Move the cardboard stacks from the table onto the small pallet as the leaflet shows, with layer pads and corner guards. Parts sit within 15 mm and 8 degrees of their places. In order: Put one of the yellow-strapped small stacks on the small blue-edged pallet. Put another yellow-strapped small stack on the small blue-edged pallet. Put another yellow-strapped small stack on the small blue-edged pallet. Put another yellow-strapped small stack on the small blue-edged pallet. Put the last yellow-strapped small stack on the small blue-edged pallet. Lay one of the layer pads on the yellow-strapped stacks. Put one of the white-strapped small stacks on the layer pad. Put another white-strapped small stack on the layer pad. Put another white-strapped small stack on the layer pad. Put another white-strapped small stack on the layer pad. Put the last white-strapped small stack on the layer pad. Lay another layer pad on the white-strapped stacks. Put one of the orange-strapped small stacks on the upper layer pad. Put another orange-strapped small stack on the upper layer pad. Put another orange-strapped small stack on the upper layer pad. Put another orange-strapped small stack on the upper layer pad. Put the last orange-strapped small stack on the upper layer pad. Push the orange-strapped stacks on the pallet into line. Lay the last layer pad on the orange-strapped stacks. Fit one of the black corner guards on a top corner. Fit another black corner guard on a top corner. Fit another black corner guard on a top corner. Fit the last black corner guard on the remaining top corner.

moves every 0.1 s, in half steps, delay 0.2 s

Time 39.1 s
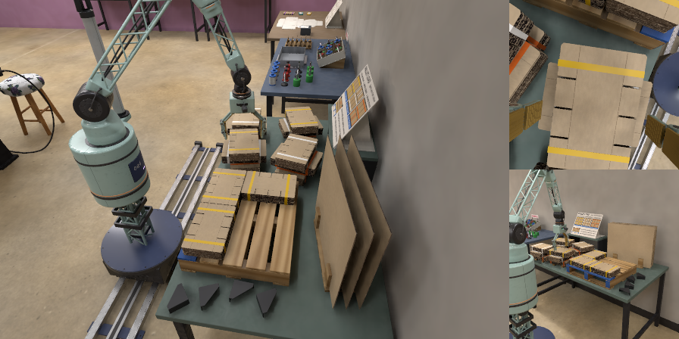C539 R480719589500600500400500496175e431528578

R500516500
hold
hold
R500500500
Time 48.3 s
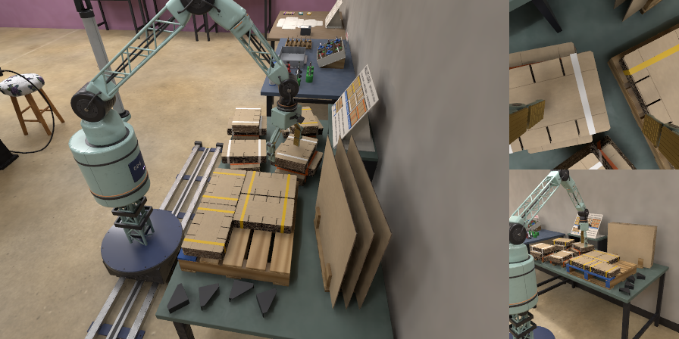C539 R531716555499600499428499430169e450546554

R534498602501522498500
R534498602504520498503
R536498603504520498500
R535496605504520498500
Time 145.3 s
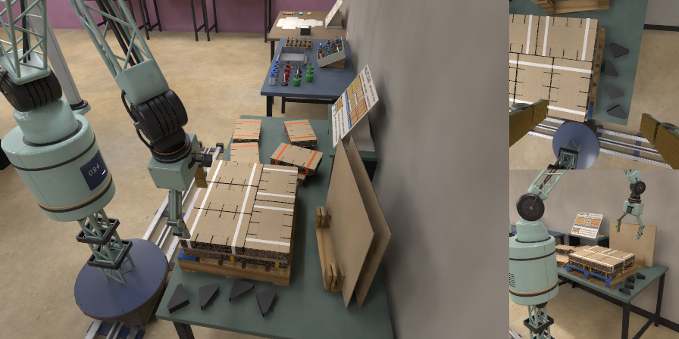C539 R453657402503599517483517403162e396477428

R500472500
R503452502499494506500
R511442504499486513500
R530446509499484518500
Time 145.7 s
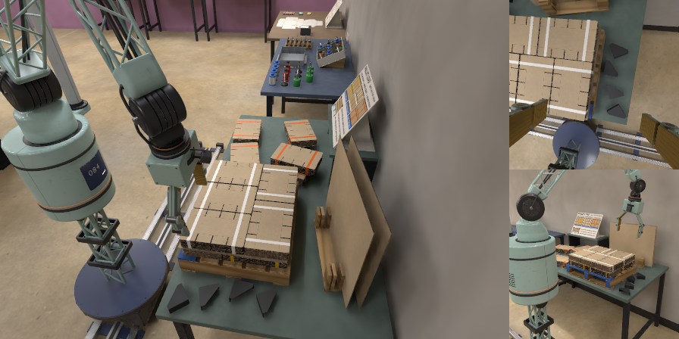C539 R452653402503599516484517403162e395475429

R543462514498482520490
R545482515494478515500
R541494513491472511482
R548498517490468508500
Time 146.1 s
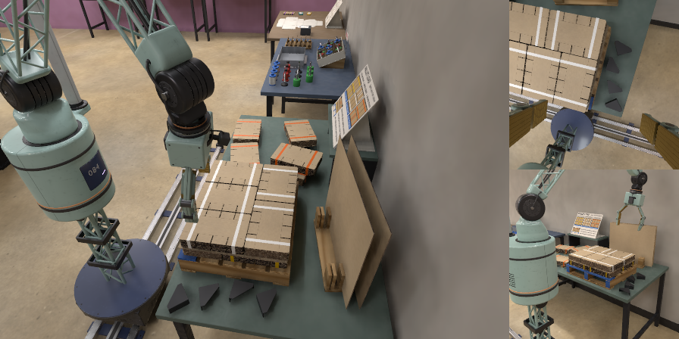C539 R459643404490599514495513401159e397474435

R568502522490468506490
R586504528489466507500
R594504530489464507488
R597504532489464507500
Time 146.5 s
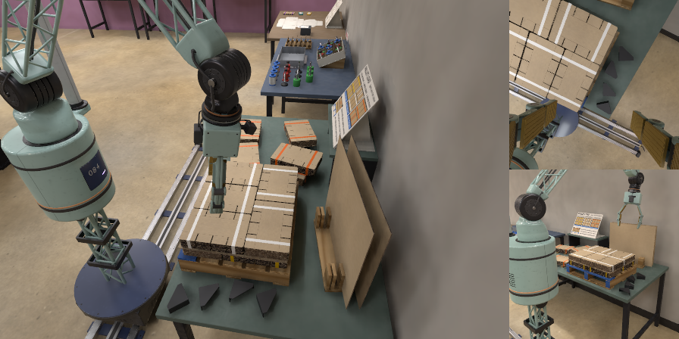C539 R471643408482598504517507402133e407478442

R597506532487464506488
R595504531488464504500
R595504531488464504489
R596504530486464503500
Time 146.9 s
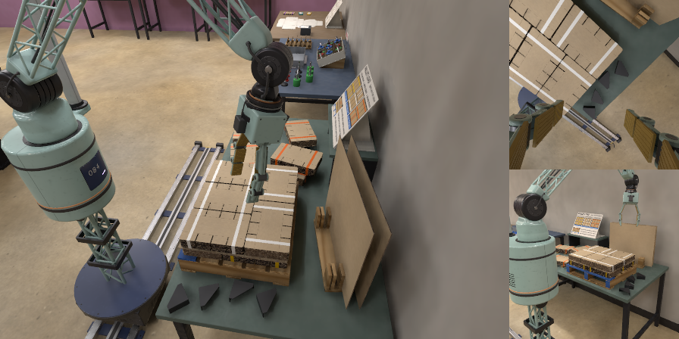C539 R492643415476597491542501409113e422487452

R598506531486464503489
R598504531488462504500
R598504531488462504488
R596504530486464503500
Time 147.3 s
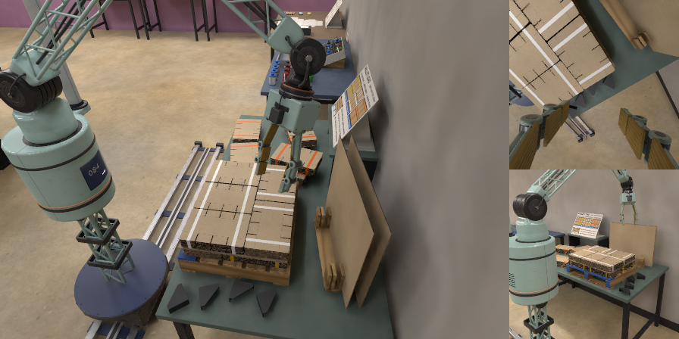C539 R512644422476594477565498424093e434498462

R595504531486464503489
R598506531486462503500
R598506531486462503489
R596504530486462503500
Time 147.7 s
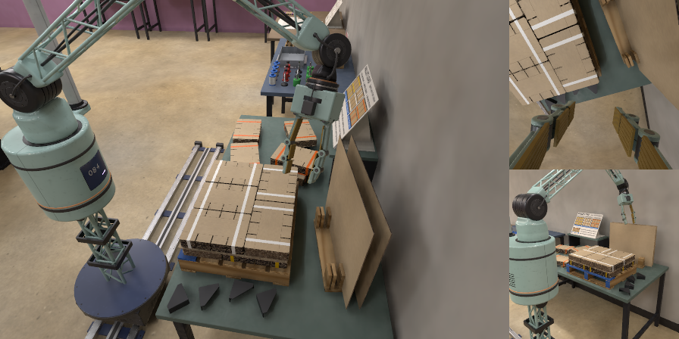C539 R533644429479591464583497444073e446511472

R596504530486462503488
R598506531486462503500
R596506530486462503490
R593504528487464502500
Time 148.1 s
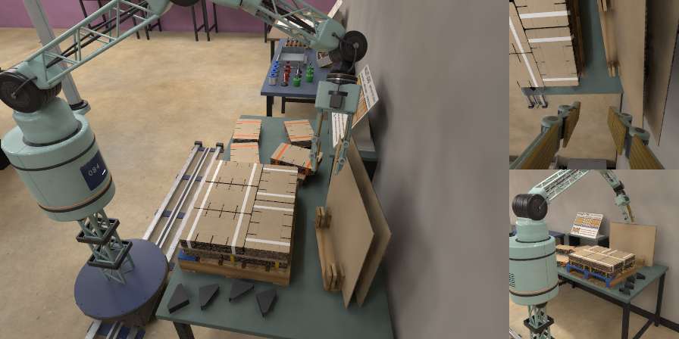C539 R553645436486586452595498468052e455525482

R586504524487466502497
R564504517488474500500
R542504511492482498500
R519500504
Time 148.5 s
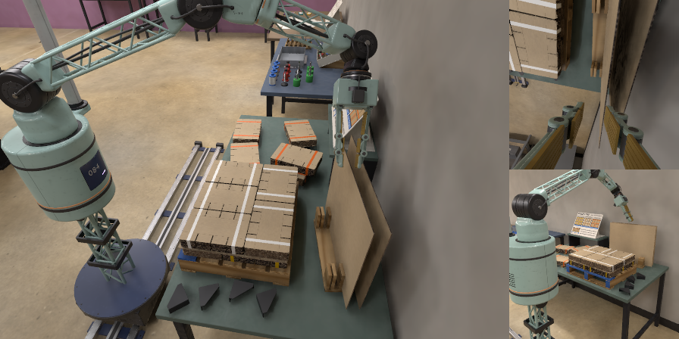C539 R572646442494582444600502492040e463542490

hold
R501500498499498497500
hold
hold
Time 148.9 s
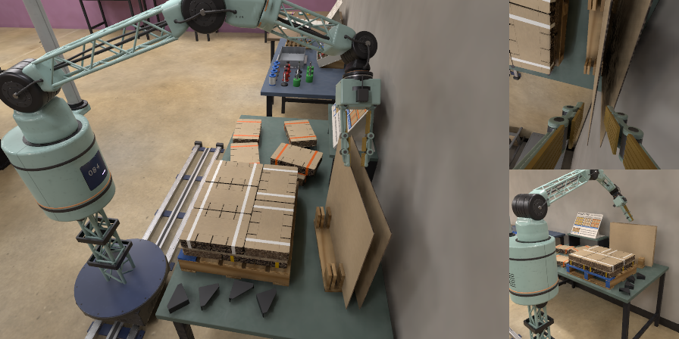C539 R576646443498581441600500497040e464545492

hold
hold
R502502501
hold
hold
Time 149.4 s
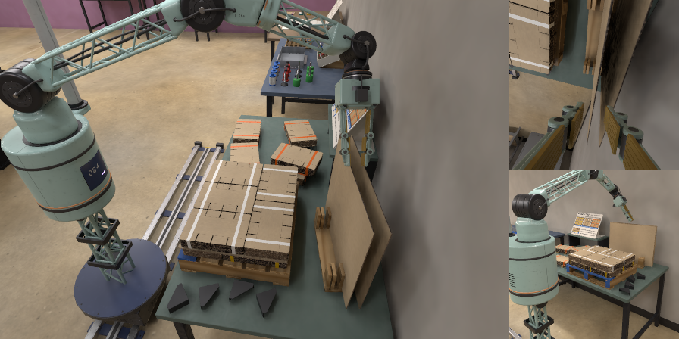C539 R576646443499581441600500498040e464544492

hold
R496508500
R493518500
R493530500
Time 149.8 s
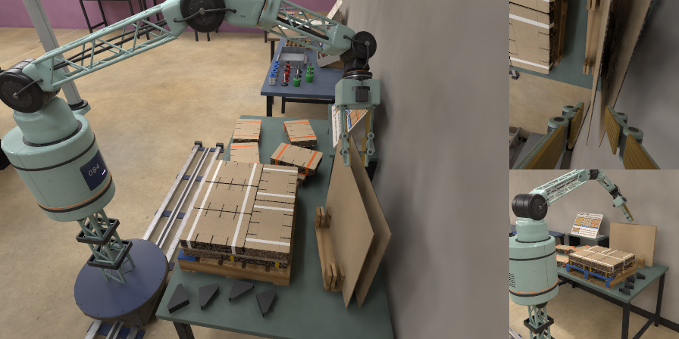C539 R576646443499581441600500498040e464544492

R497542501
R497550501
R500546500
R500534500
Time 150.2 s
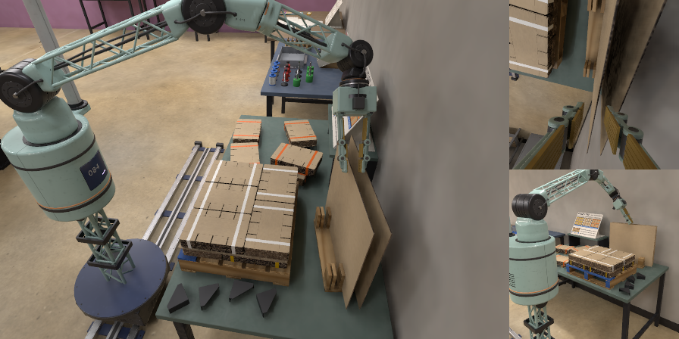C539 R575654443498581441600500498040e464546492

R500524500
R500512500
hold
hold
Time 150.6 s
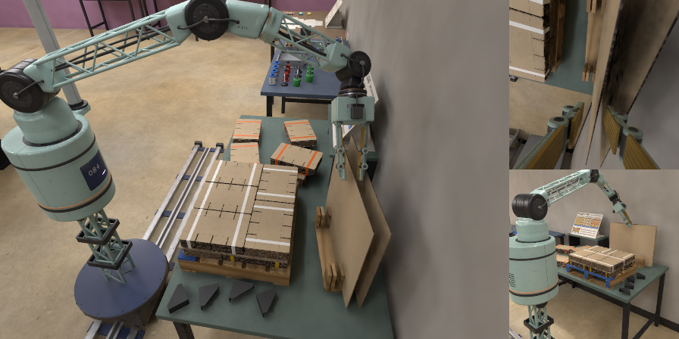C539 R575661443498581441600500498040e466550492

hold
R500500500500500500460
hold
hold
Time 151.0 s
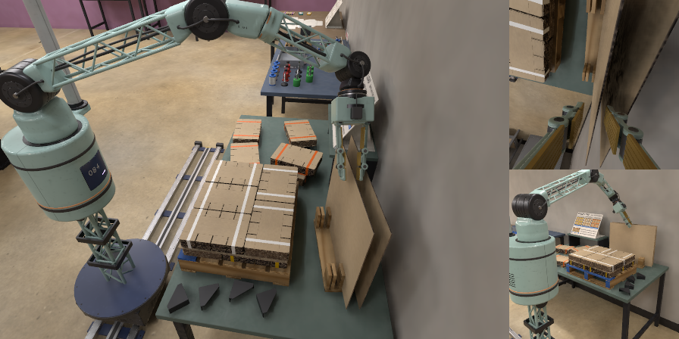C539 R575660443499581441600500498040e465550492

hold
hold
hold
R500498500
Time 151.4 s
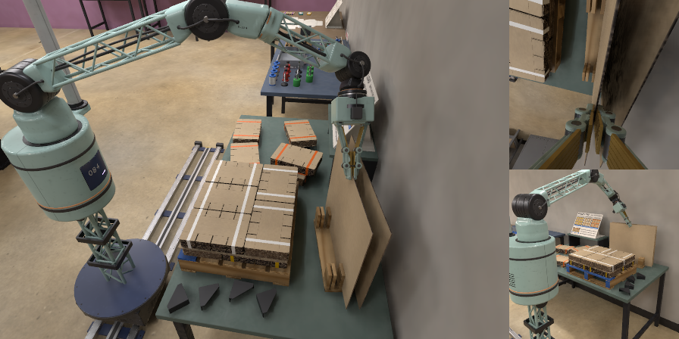C539 R575660443499581441600500498002e466550492

R500486500
R500472500
R500446500
R500428500
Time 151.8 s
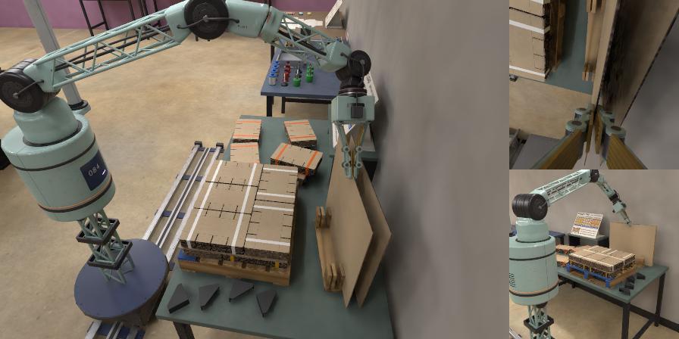C539 R575659443499581441600500498002e465549492

R500414500
R497412501
R491424504
R478438510499502497500
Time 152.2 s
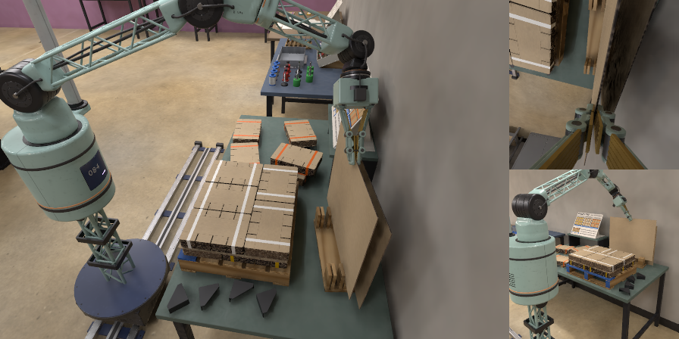C539 R574643443499581441600500498002e463542492

R457452517498502492500
R439458524499502490500
R428460531502502489500
R422460533503504490500
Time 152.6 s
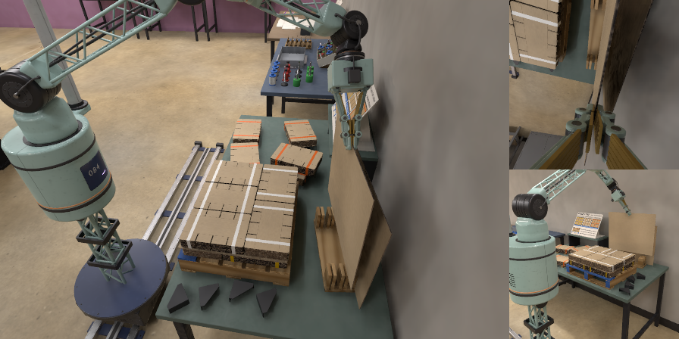C539 R568631445503580440600495498002e456527493

R414462535503506490500
R407462538504506489500
R404468543503506488500
R402474544501506487500
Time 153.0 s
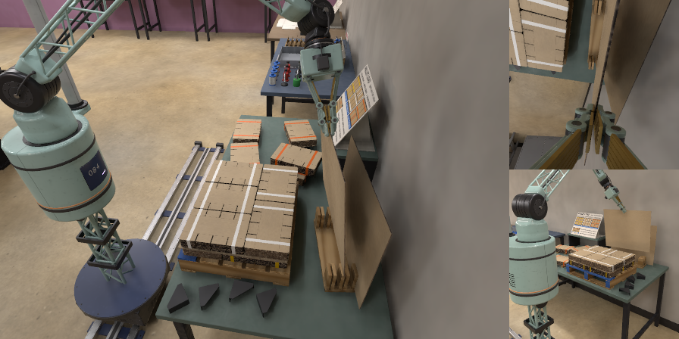C539 R551623453512579440599483497002e440501497

R403484545501508487500
R402490546501508487500
R402498546501508487500
R404504547499506486500
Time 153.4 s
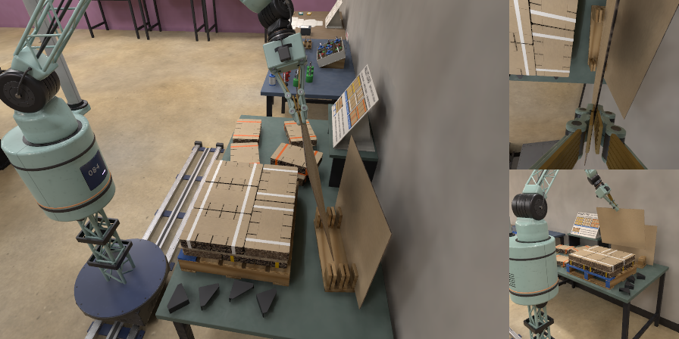C539 R530618462522577440595469495002e422481503

R406508549499506486500
R404514547499508486500
R406522549499508486500
R410530549499506483500
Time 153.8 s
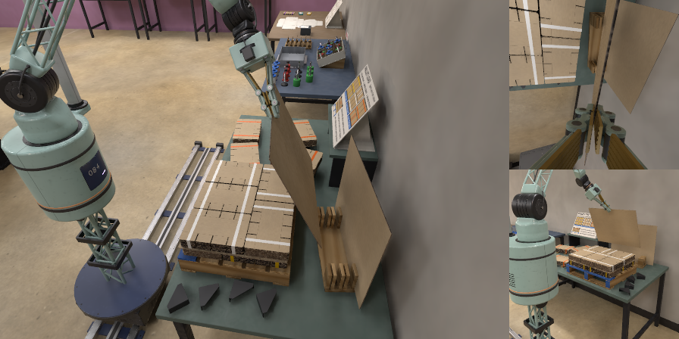C539 R509619473532572438589455494002e407470509

R414540546498508480500
R418546544496508479500
R423554540496508479500
R425560539496508479500
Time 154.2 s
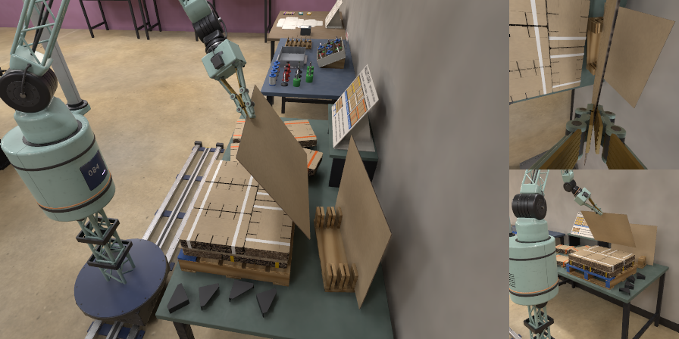C539 R489626483542565437580440491002e400467518

R429566537497506477500
R429572537496506476500
R434572533494506478500
R440570527495504481500
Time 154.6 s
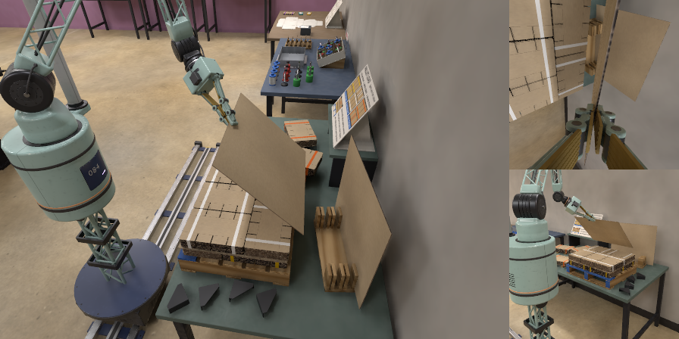C539 R473639491551555434567426490002e406475534

R445566521495504481500
R449564519497502482500
R455560520497502482500
R456560516496502484500
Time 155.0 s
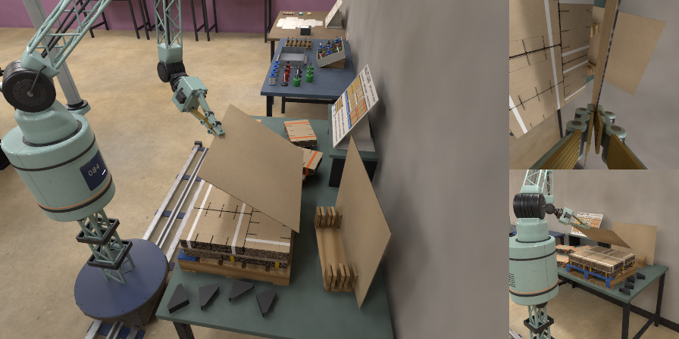C539 R460653496559544432553416491002e417495556

R460558513496502484500
R461558511497502482500
R462556510497502482500
R462560505496502484500
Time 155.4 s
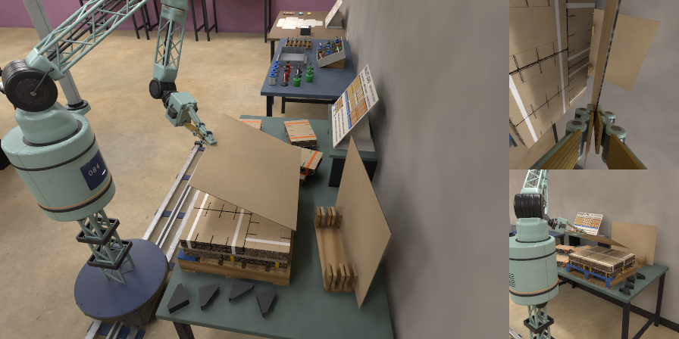C539 R451666500564534431541409493002e424521577

R461566502495502485500
R463568499497502486500
R466566494498500485500
R470564484498500485500
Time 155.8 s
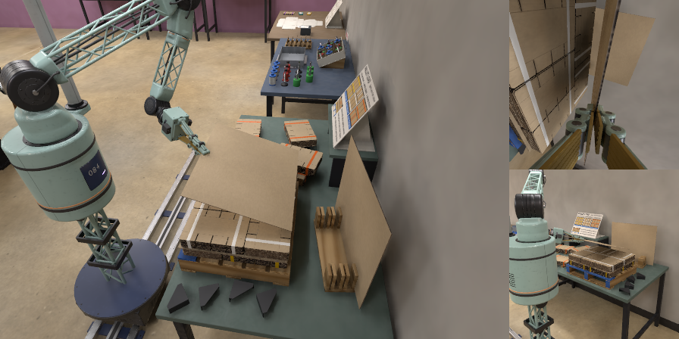C539 R443679501568523430528404496002e426551595

R471564478498500485500
R471566474499502486500
R472566469499502486500
R473568463498500485500
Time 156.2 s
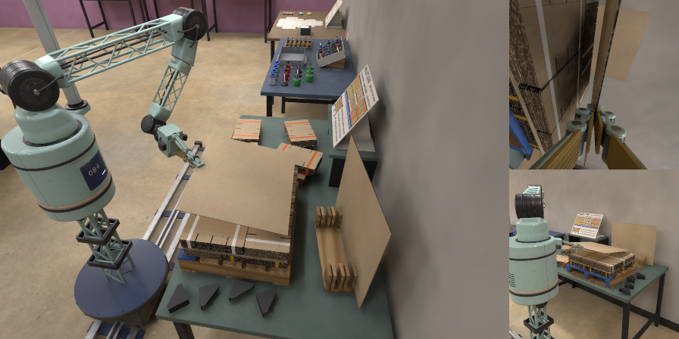C539 R436693497570513429516401498002e426582604

R472568458498500485500
R475562460498500487500
R482544471500500493500
R490524482500500496500
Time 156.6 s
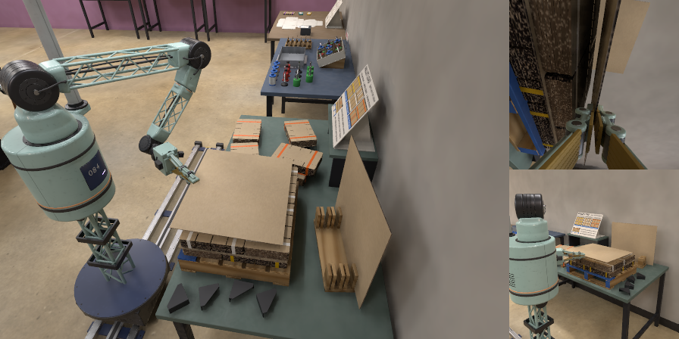C539 R431707489570503429504400500002e428613604

hold
hold
hold
R500500500
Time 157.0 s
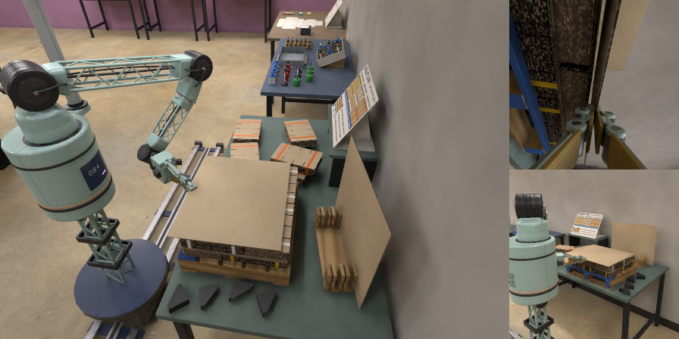C539 R429712486571500429501400500002e428626601

R500504500
R499512502
R499518502
R499520502
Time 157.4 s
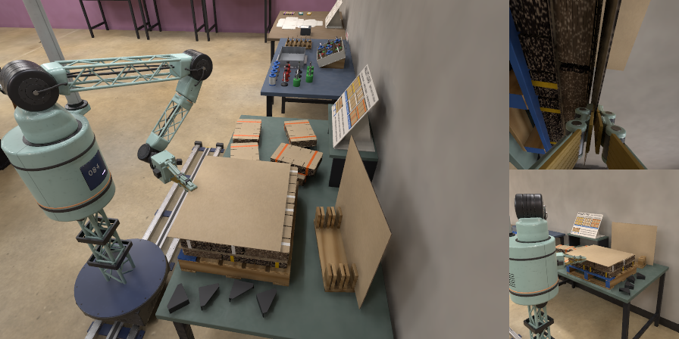C539 R429712486570501429501400500002e428625601

R500514500
R500508500
R500502500502498501510
R500500500502500501509
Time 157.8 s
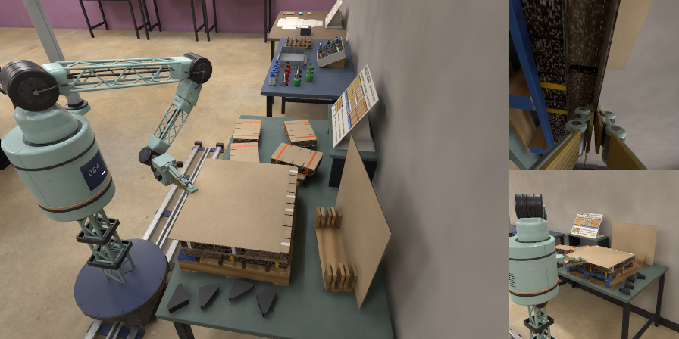C539 R429716486570500429500400501002e427629601

R500500500500500500500
hold
hold
hold
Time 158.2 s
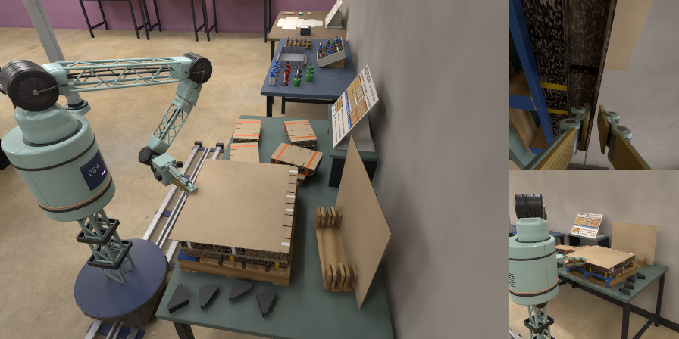C539 R429716486570500429500400500015e427629601

R492500502
R480500502
R464500506
R455500508
R460498509
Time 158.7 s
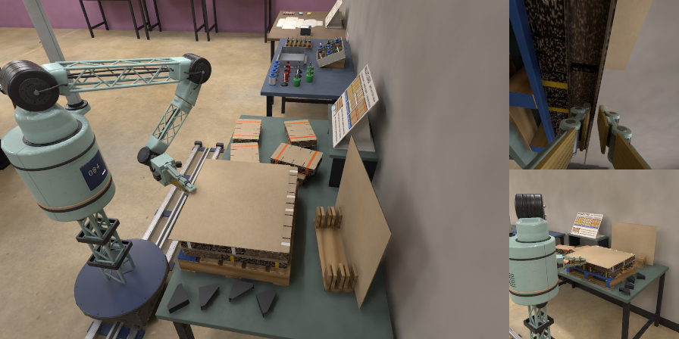C539 R427716486571500429500400500015e425630603

R473498502
R487494495
R496488488
R504486486
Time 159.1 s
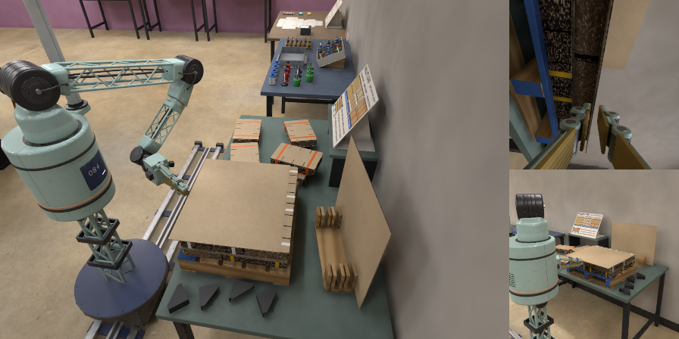C539 R419716487571500430500400500015e414635612

R511488486
R522492487
R531496491
R534500494
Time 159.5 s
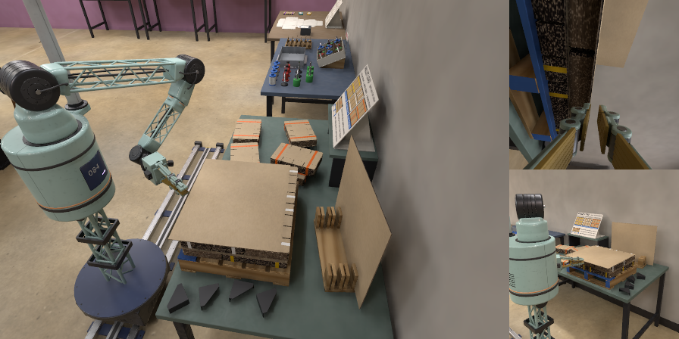C539 R419713485571500429500400500015e418633609

R535500495
R531500495
R524500496
hold
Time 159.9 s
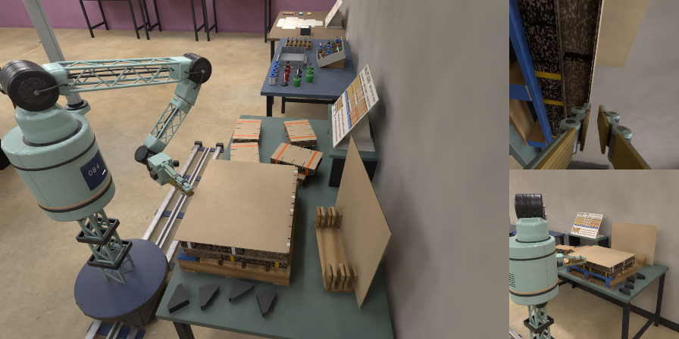C539 R426713483570500428500400500015e428629600

R503500499
hold
hold
R490500501
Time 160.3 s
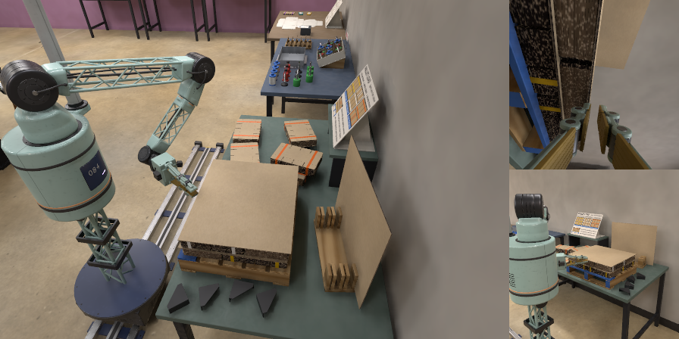C539 R429713483570500429500400500015e431627597

R482500503
R476500504
R477500503
R486500503
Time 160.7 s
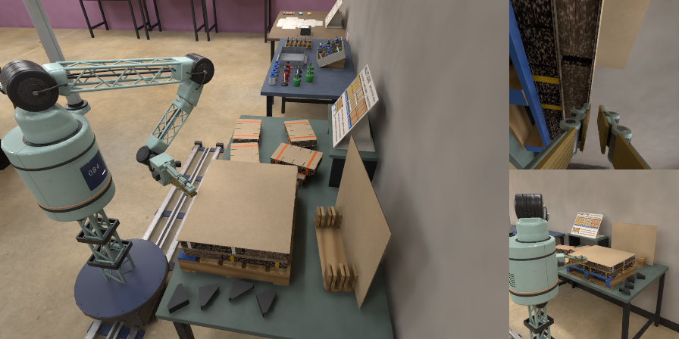C539 R427713483571500429500400500015e429629599

R496500502
hold
hold
B500501500
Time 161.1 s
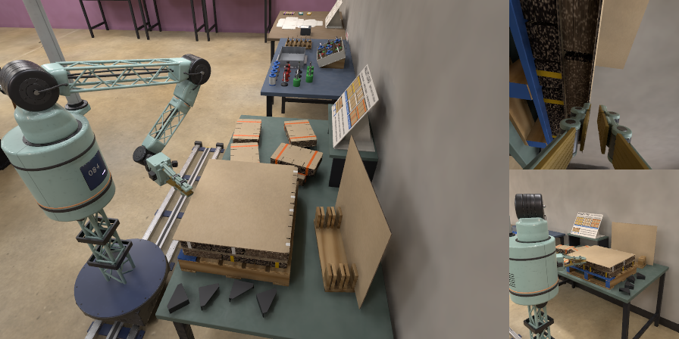C539 R424713483571500430500400500015e425631602

B500508500
B500520500
B500534500
B500546501
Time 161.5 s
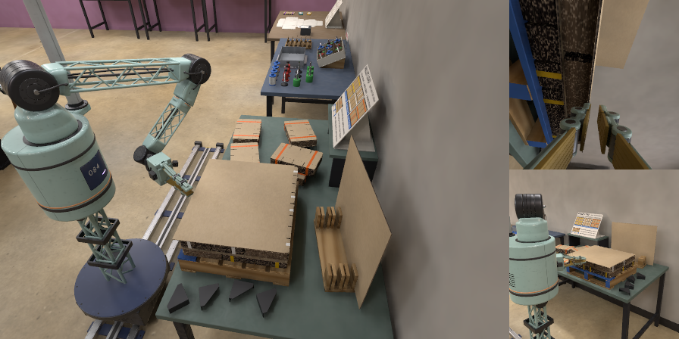C539 R424713484571500429500400500015e426631603

B500554501
B500557500
B500556500
B500552500
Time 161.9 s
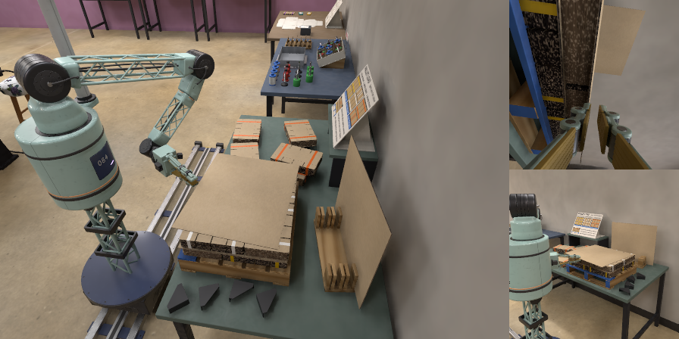C539 R428713502571500430500400500015e429631621

B500544500
B500532500
B500518501
hold
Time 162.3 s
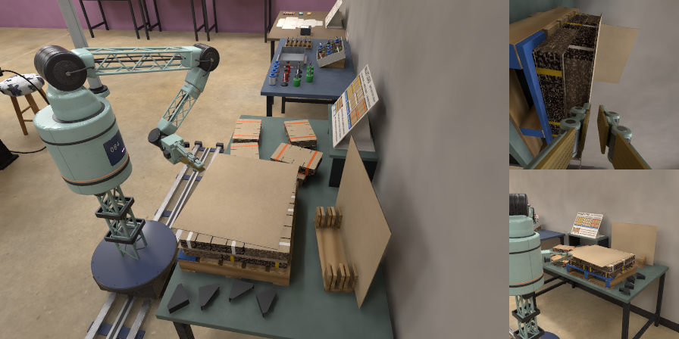C539 R431713525571500429500400500015e432630643

hold
hold
hold
hold
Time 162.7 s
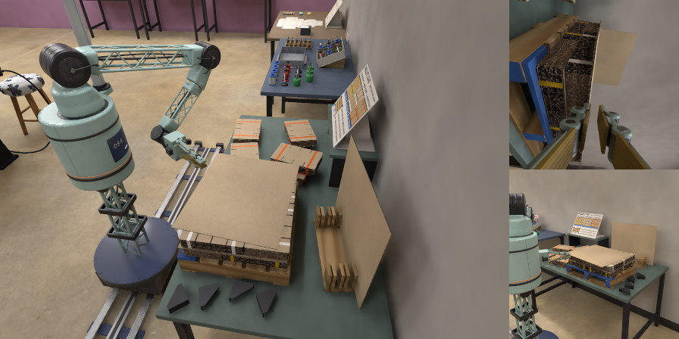C539 R432713529570500429500400500015e433630648

R500486500
R502472501500502500504
R506460501502506497500
R513452501501512494513
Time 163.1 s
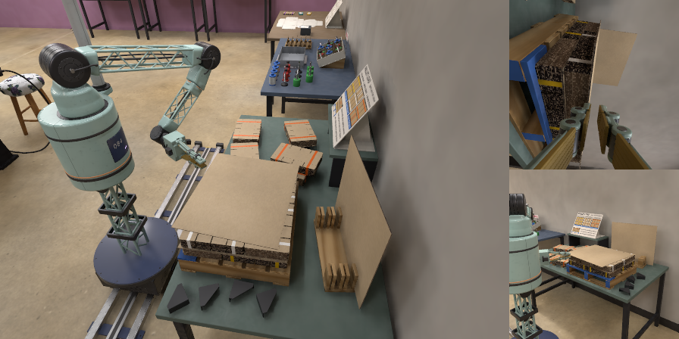C539 R432712529571500429500400500015e433630648

R524454503503522488500
R534460506505530484508
R538468506508534484500
R540470507510534483508
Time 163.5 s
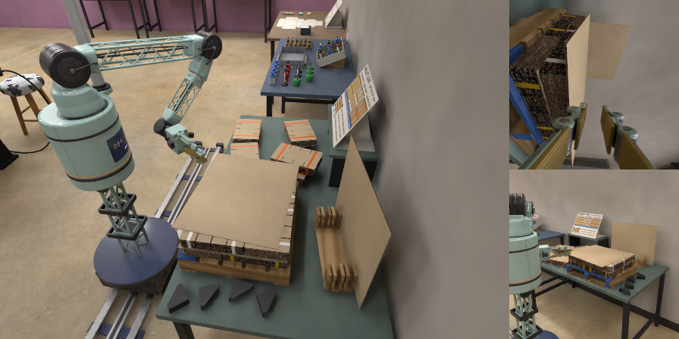C539 R435703529565498424496400498028e437615647

R540474507512534484500
R540478510515532486508
R540480510517530487500
R543482510519530488508
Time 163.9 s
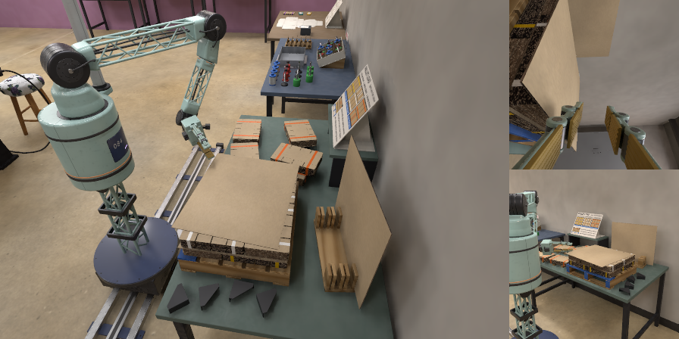C539 R443696531542498409483402494044e445590638

R545484511521530489500
R547488512522528490508
R547490512524528491500
R548494513524528491509
